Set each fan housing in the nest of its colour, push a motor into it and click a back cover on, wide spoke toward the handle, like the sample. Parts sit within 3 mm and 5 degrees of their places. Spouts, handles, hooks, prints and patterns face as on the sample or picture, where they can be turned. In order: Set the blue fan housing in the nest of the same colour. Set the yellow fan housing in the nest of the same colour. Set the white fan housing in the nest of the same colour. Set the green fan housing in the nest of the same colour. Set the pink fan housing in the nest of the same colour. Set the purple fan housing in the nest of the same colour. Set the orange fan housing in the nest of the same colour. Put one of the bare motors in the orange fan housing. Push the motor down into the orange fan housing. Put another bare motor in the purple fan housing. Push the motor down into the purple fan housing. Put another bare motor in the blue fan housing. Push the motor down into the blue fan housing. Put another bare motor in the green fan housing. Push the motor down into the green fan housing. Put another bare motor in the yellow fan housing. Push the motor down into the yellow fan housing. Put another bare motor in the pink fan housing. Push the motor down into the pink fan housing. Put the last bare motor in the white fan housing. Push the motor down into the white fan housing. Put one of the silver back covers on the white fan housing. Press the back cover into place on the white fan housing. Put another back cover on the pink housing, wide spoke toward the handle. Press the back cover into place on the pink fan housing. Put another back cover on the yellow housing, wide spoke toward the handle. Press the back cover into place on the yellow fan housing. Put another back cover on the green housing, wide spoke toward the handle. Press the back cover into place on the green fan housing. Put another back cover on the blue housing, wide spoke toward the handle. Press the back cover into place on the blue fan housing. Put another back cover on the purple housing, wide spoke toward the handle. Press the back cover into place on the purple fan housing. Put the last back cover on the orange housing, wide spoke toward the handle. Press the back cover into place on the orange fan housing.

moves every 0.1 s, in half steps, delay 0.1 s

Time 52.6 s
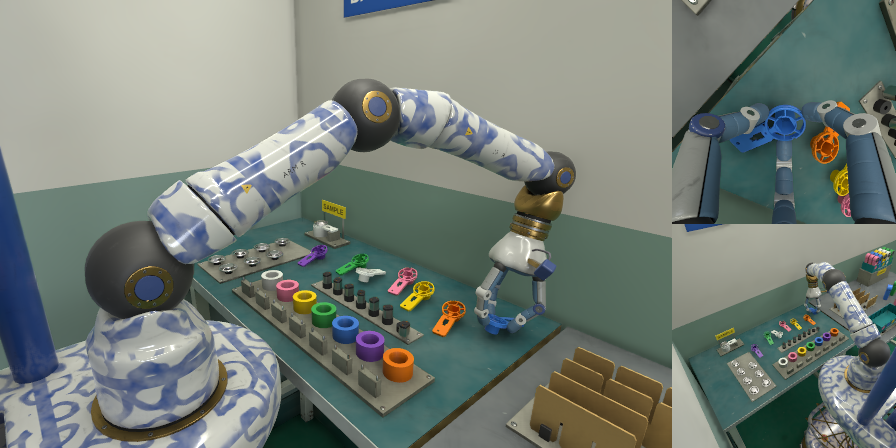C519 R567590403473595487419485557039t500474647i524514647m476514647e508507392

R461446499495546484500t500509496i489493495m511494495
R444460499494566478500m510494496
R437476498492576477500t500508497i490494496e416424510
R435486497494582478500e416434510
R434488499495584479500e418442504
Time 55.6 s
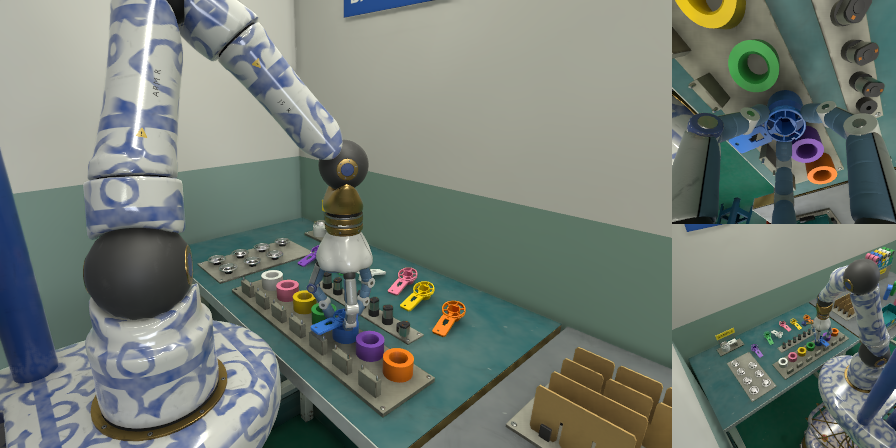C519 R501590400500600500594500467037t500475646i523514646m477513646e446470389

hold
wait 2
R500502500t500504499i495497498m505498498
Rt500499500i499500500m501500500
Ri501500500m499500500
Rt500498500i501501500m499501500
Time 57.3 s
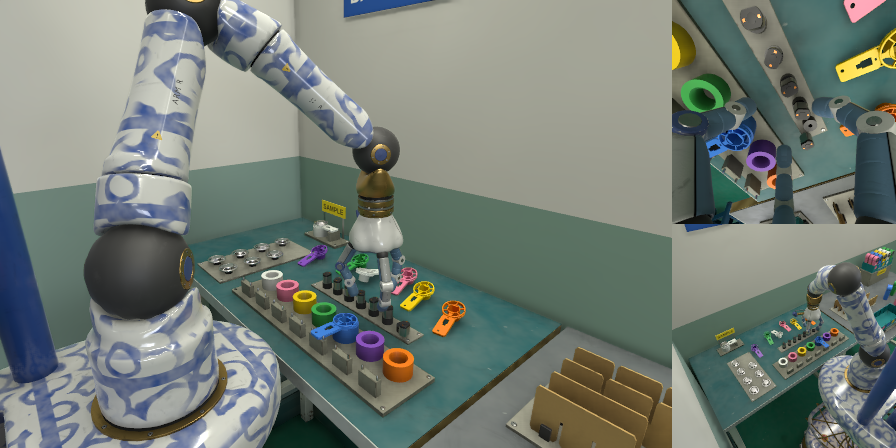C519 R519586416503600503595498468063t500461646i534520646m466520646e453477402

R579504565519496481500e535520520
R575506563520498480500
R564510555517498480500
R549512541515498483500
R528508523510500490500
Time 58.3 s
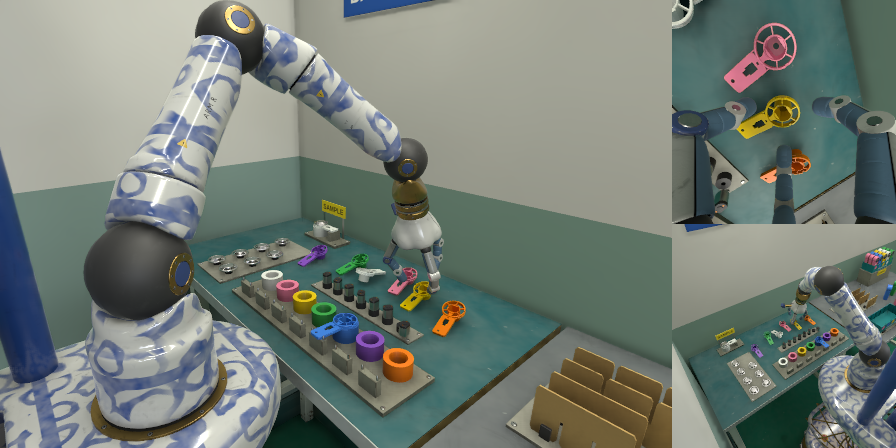C519 R541589434520596520594486469063t500461646i534520646m466520646e463483407

R503522500t500502501i498499501m502499501
R506542502t500504501i496498501m504498501
R505536504t500505500
R502518501t500506500i495497500m505497500
Rt500506500i495497500m505497500
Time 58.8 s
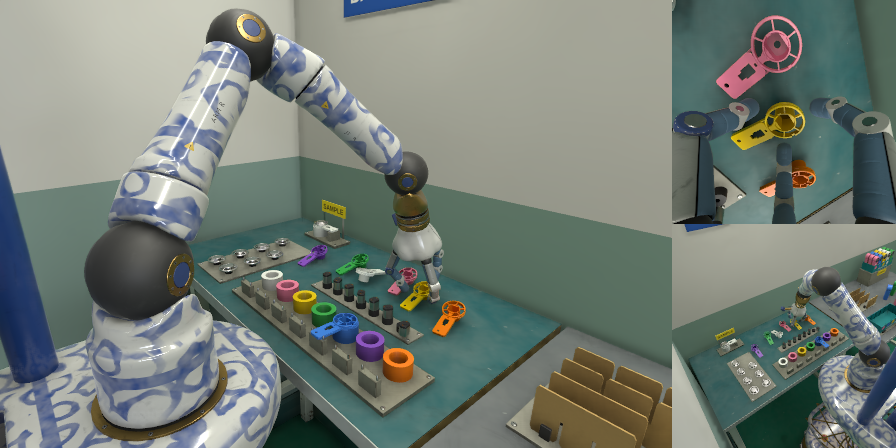C519 R541595435521596520594486469055t500465647i531518647m469518647e466485409

Rt500505500i495497500m505497500
Rt500506500i495497500m505497500
Rt500506500i495497500m505497500
R502498501t500505500i495497500m505497500
R502492501t500501500i499499500m505497500
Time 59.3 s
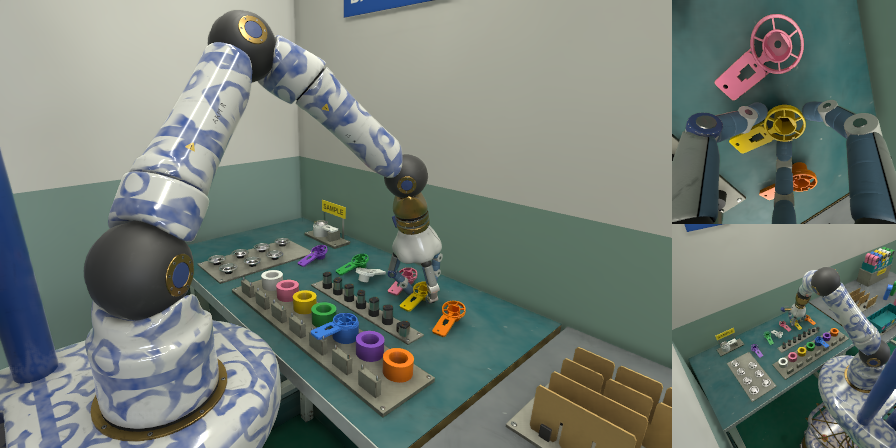C519 R541596435521596520594486469039t500474647i525515647m476514647e466486409

R500472500t500504498i495497498m504497498
R496452499t500507497i491494496m508495496
R474442495495500506500t500508497i490494496
R447444491489502515500e450482493
R421458486482502521500t500508497i490494496m509495496
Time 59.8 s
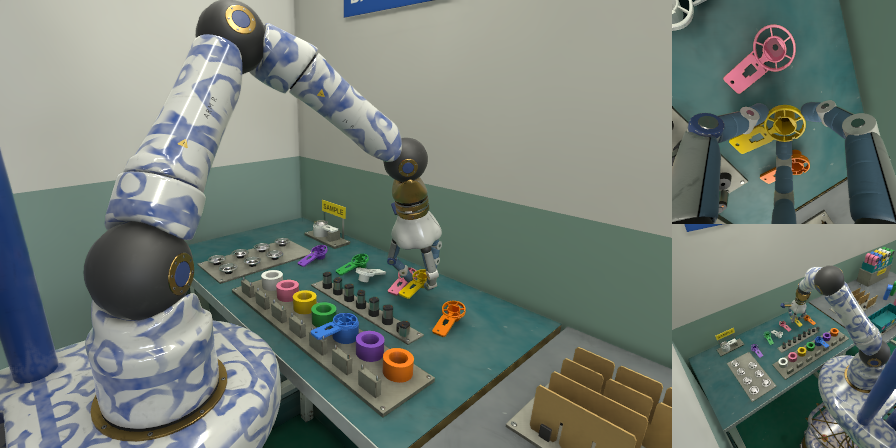C519 R538586434518597518594488469037t500474647i524514647m478513647e459481406

R402474485478502523500t500509497i489493496m510494496
R394486482480504520500i488493495m511494496
R390492481484504518500
R388496480488504513500
R389500478491504508500m511494495
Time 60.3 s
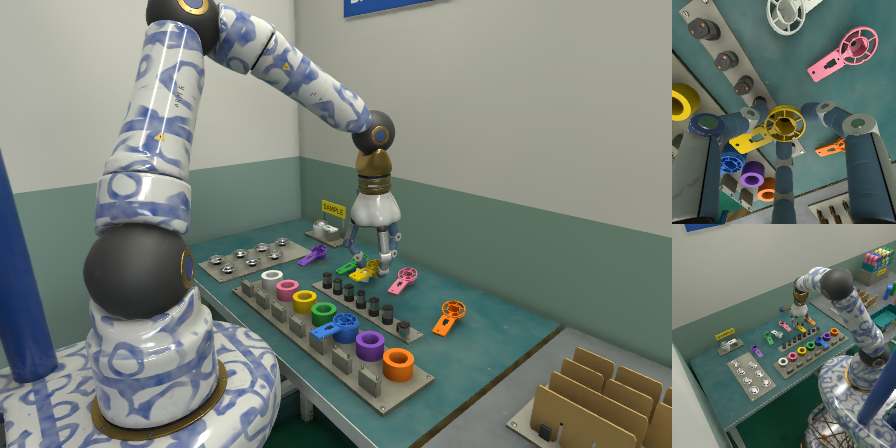C519 R512580429502600503595499468037t500475647i524514647m478513647e444475400

R388506477e444472444
R391512480498502503500e449476441
R409520483499502502500t500508497i490494496m509495496e464484454
R435524487499502502500t500509497i489493495m510495496
R466516492t500507498i492495497m507496498
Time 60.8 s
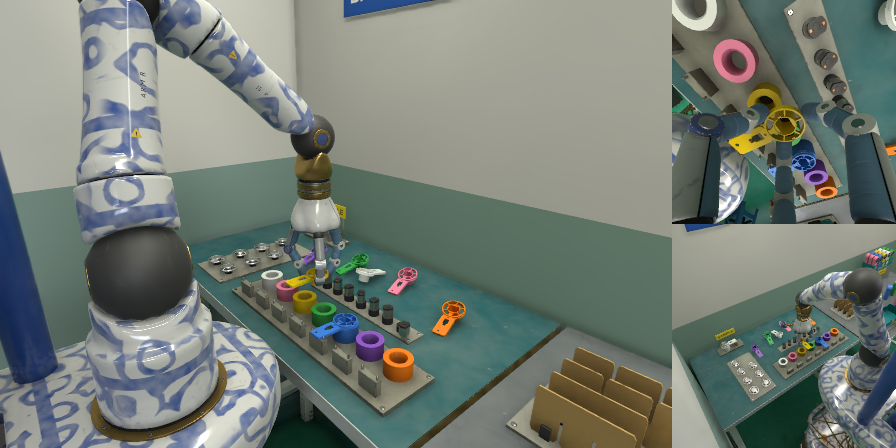C519 R485583424500600500594500465037t500475647i524514647m478513646e433470387

R487506498m507496497
hold
Rm508496497
R500500500
R502510501
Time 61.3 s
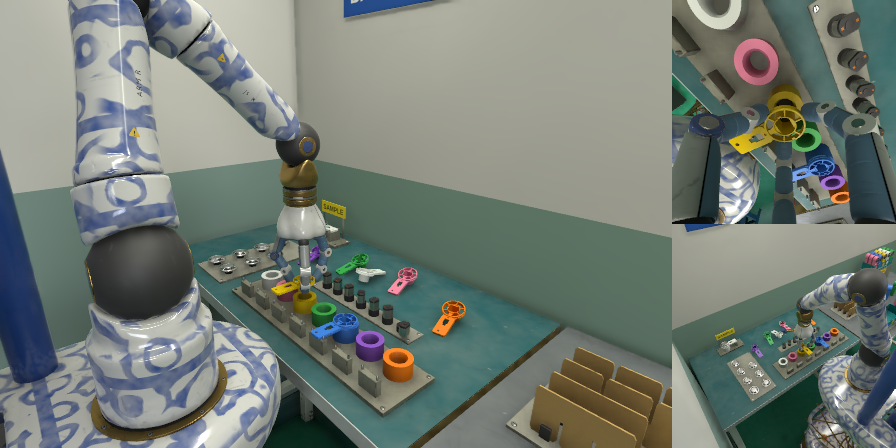C519 R482585423499600500594501465037t500474647i524514647m477513646e432470387

R500520503500500503500
R500524503
R500524500
R500518500
R500512500
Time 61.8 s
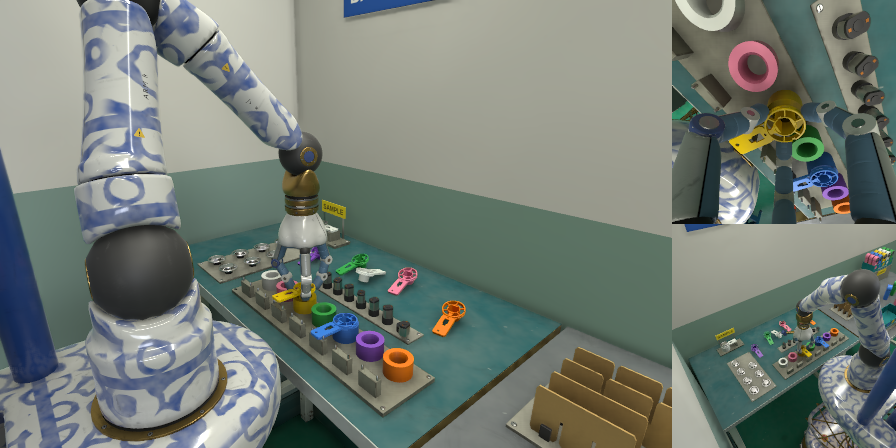C519 R482590423498600500594502465037t500475647i524514647m477513646e434472392

hold
hold
Rt500507497i490493496m509495497
Ri492494496m508496497
Rt500505498i494496498m506497498
R500502500t500502500i498499500m502499500
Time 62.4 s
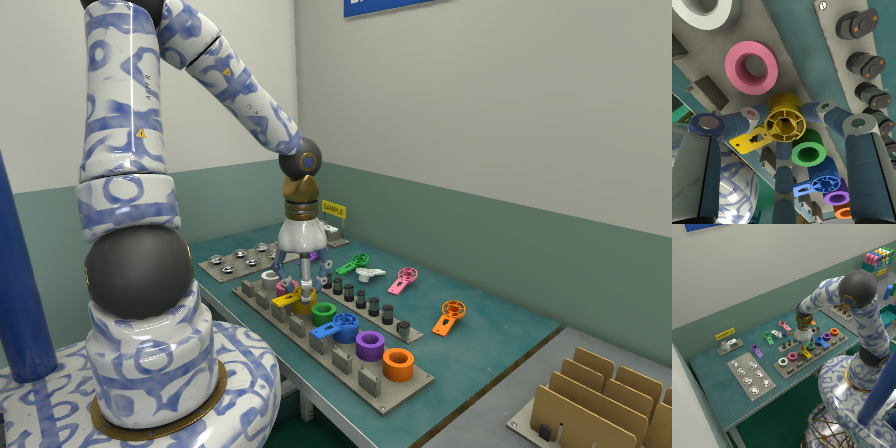C519 R482591423498600500594502465037t500475646i524514647m478513646e434472392

Rt500499500i500501500m499500500
Rt500499500i501501500m499501500
Rt500498500i501501500m498501500
R500498500t500498500i502501500m498501500
R502492501t500494500i505502500m494503500
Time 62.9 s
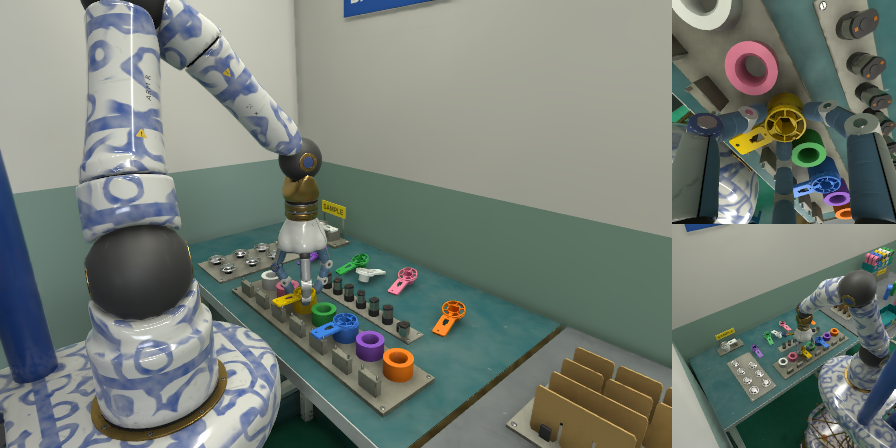C519 R482591423498600500594502465041t500472647i526515647m476514646e434472392

R507476508500506500500t500489499i509505499m490506500
R517466517500514500500m491505500
R541476542499532502500t500494500
R569492568496552502500i502501500
R583502583491562506500
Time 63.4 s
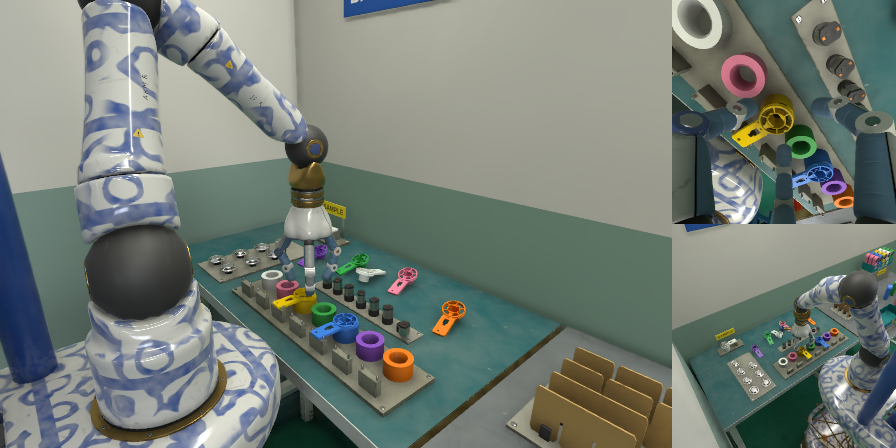C519 R488585430497600500586502450063t500461646i534520646m466520646e434477401

R584504584486562509500e544594622
R584506584479562512500e568608617
R581510582474560515500e592616597
R571516569475552514500
R555518553477540511500
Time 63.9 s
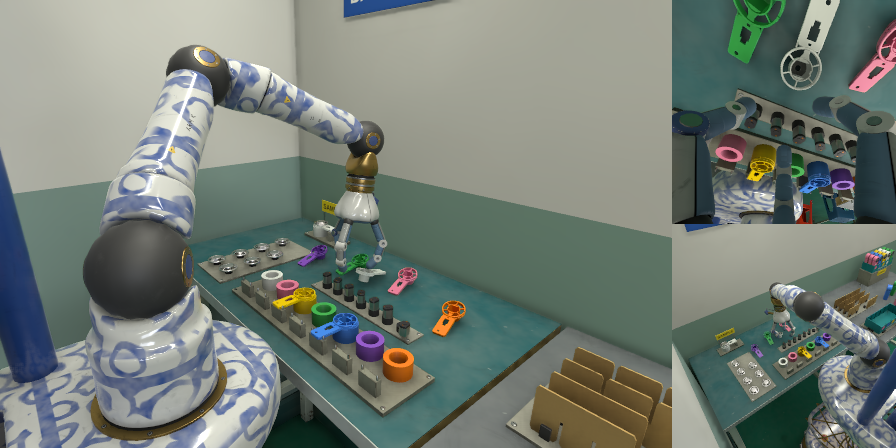C519 R509587451483597484547494412064t500460647i535520646m466520646e453504428

R530512530486522505500
R510504510496508502500
R499498502502502501500
hold
R500502500t500503500i498499500m502499500
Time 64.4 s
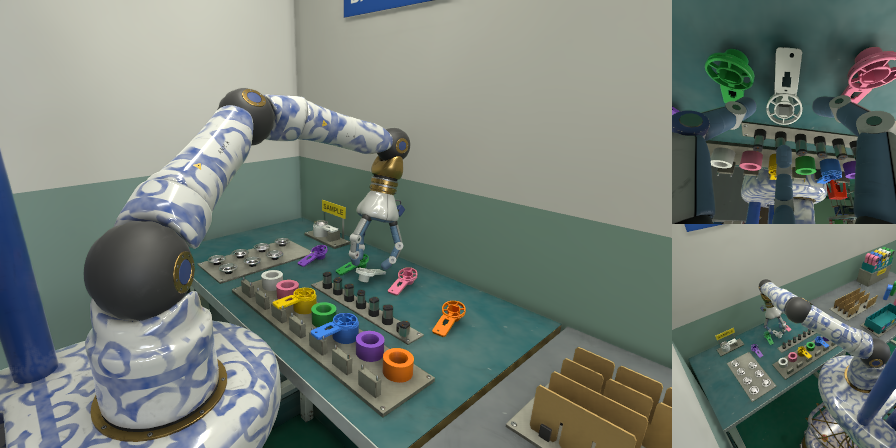C519 R515589457477595479534488407064t500461647i535520646m466520646e461511430

R495518496t500505500i496498500m504498500
R492534497501498498500t500505500i496498500
R494530498t500505500i496498500m504498500
R497516498t500505500i496498500m504498500
Rt500505500i496497500m504498500
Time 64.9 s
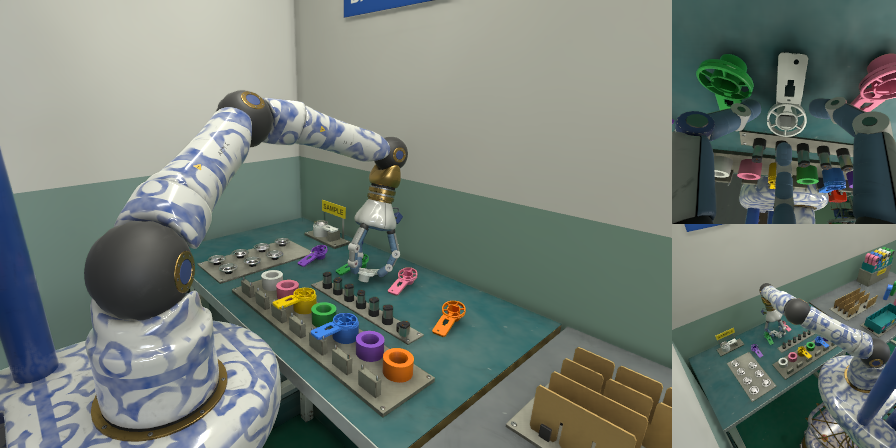C519 R514594456478595479535488407053t500467647i530518646m470518646e460512431

Rt500505500i496497500m504497500
Rt500505500i496498500m504497500
Rt500505500i496498500m504498500
R500498500t500505500i496498500m504498500
R500492500t500501500i501500500m504498500
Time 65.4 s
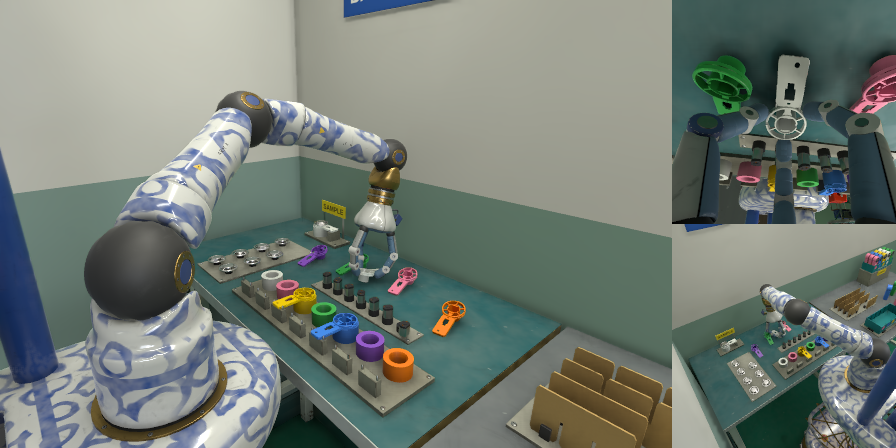C519 R514595456478595479535488407040t500474647i525515647m475514647e459512431

R500472500t500503499i497498499m503498499
R498452499503496500500t500506497i492495497m506496497
R485444497510476500500t500507497i491495497m507496497
R469448492519452501500e453440473
R455462490523430499500i492495497
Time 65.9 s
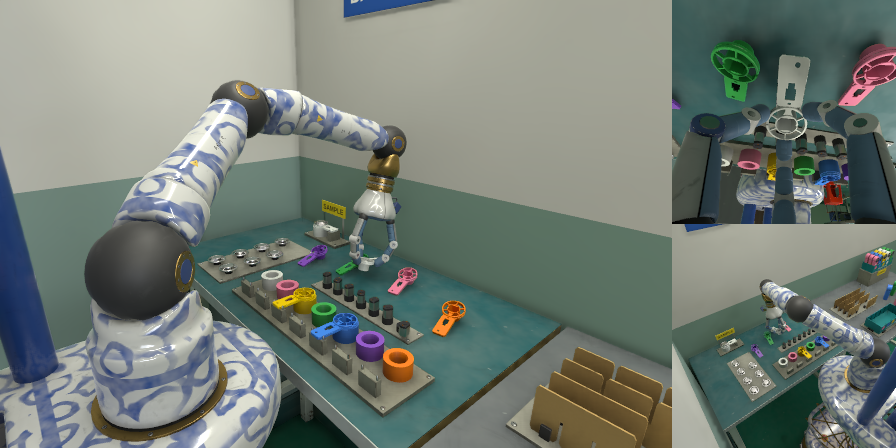C519 R512585456480596482546493411037t500476646i525515646m477514646e454503427

R450476491526420499500i491494497m508495497
R448486489524414498500t500507497i490493496m509495496
R448490489520414497500t500508497i489493495m510494496
R448492489516412495500
R450494491515412496500e471450444
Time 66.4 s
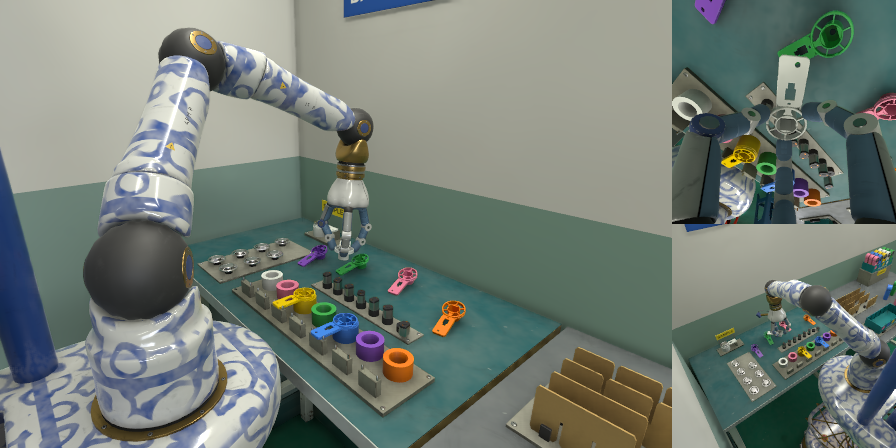C519 R499580453491599493594506466037t500476646i524514646m477513646e442485413

R450496491512412497500i489494496
R450498491509412494500
R448498489508412496500
R448498489505412496500
R449500492501412498500
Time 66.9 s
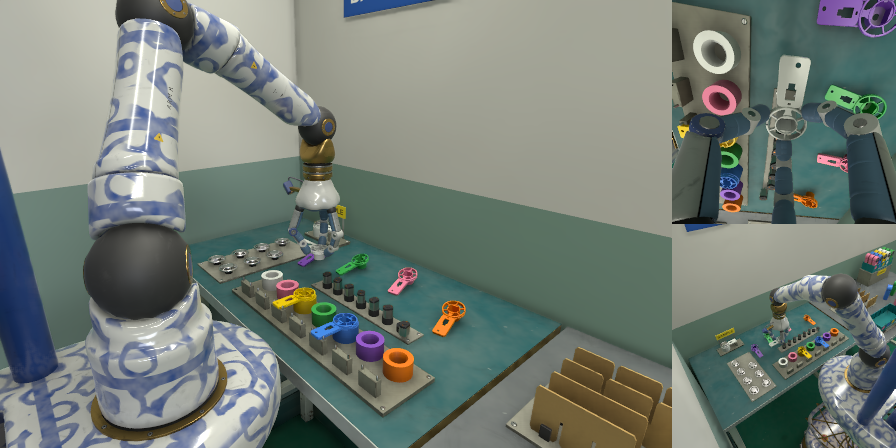C519 R485580451498600500589501545037t500476646i524514646m477513646e439475398

R449502492500412500500
R448504489500412500500e500486470
R448506489500412500500e497488473
R447508491500410500500e499490477
R452510492500414500500
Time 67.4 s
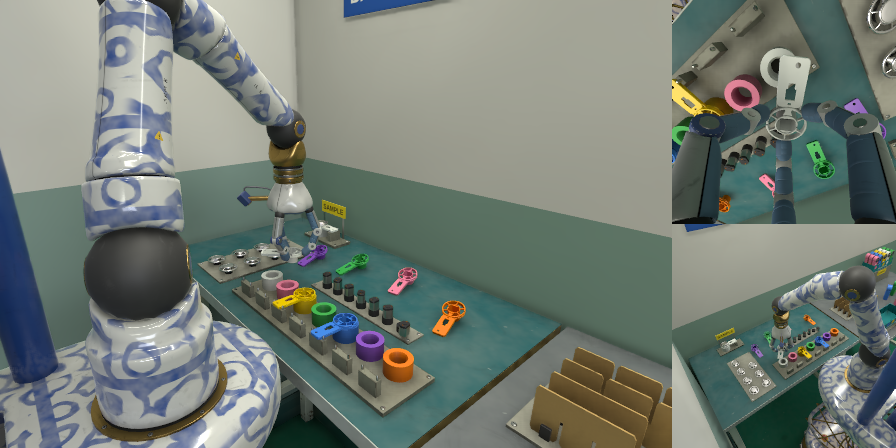C519 R472581448499600501528500596037t500476646i524514646m477513646e439470390

R459516492500426500500
R468518494500442500500
R481514496499466502500
hold
Rt500506498i493495498m507497498
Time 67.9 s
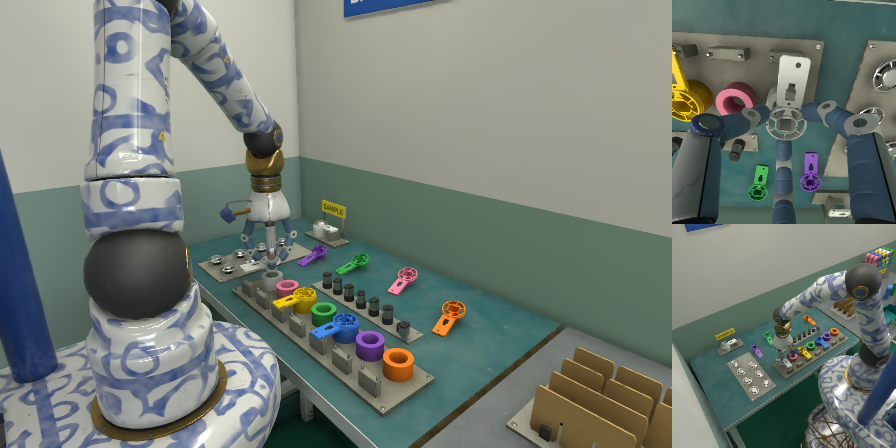C519 R463584446499600500477500597037t500476646i524514646m477513646e439470389

hold
R500500500501500498500
R503510500501498496500i492494497
R504518498499496494500
R504524498
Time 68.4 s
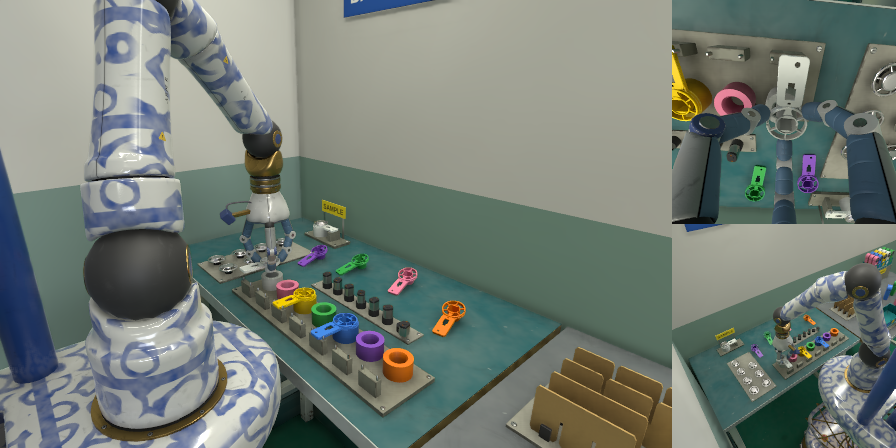C519 R464586446500600500476500597037t500476646i525514647m477514646e439470390

R503524500
R500518500
R500512500
hold
hold
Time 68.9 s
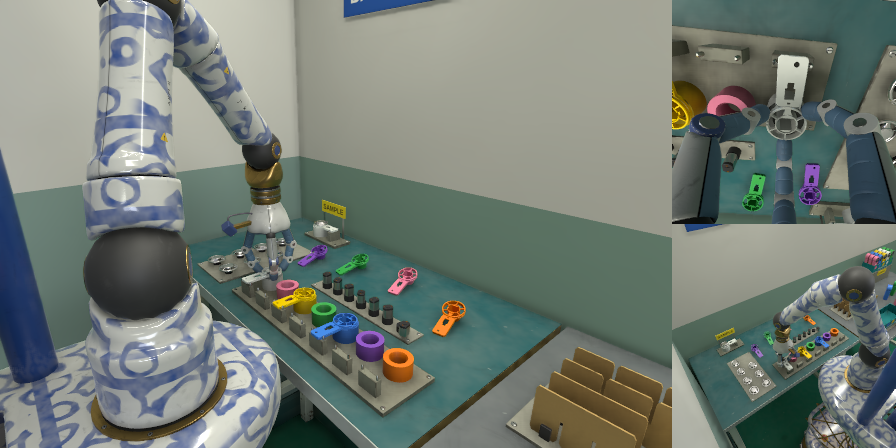C519 R464591446501600500475500597037t500476646i525514647m477514646e439472393

hold
R500500500t500503499i496498499m503498499
R500502500t500499500i499500500m501500500
Ri501500500m499501500
R500498500t500499500i501501500m499501500
R500494500t500498500i502501500m498501500
R502490501t500497500i503501500m498501500
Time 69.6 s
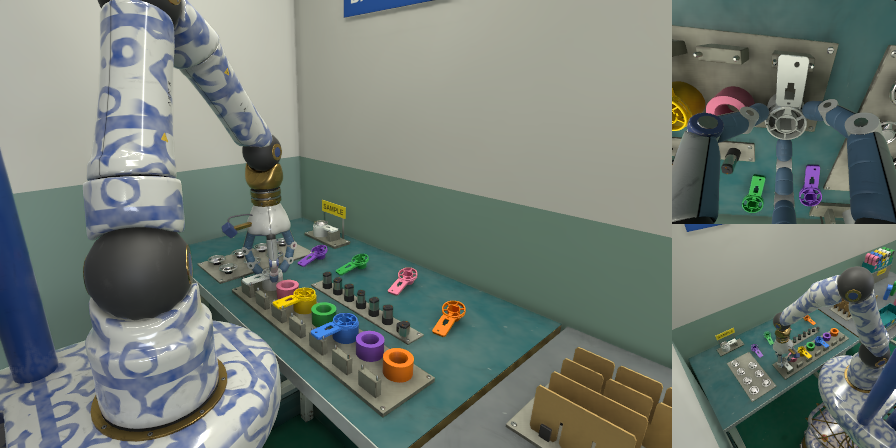C519 R464591446501600500475500597041t500474647i526515647m476515646e439472392

R506478502t500490500i507504500m493504500
R517468507500502500500t500488500i508505500m491505500
R547476524500506500500i505503500
R576492541501512498500m496502500
R593500549502514497500e516528556
